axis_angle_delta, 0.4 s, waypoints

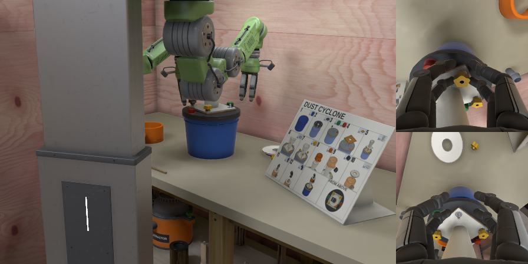R 617 -274 242, -1 7 -100, -100 -7 1, 44, tips 19 -30 147, 18 30 146, -18 30 147, -18 -30 147. L 605 -37 214, 8 -12 -99, 91 40 3, 22, tips 18 19 147, 18 -19 147, -18 -20 146, -18 20 147. Base. Camera -1178 -579 594, 93 26 -27, 27 -96 0

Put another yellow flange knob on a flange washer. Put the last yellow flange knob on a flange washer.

right position: -1.5 -11.9 -11.4; rotation: -0.99 -0.06 -0.10 20.2; thumb: 0.0 0.0 0.0; index: 0.0 0.0 0.0; middle: 0.0 0.0 0.0; ring: 0.0 0.0 0.0
left position: 0.0 0.1 0.0; rotation: 0.99 0.12 0.08 0.1; gripper: 2.3; thumb: 0.0 0.0 0.0; index: 0.0 0.0 0.0; middle: 0.0 3.5 -1.8; ring: 0.0 -3.6 -1.9
base: 0.0 0.0 0.0
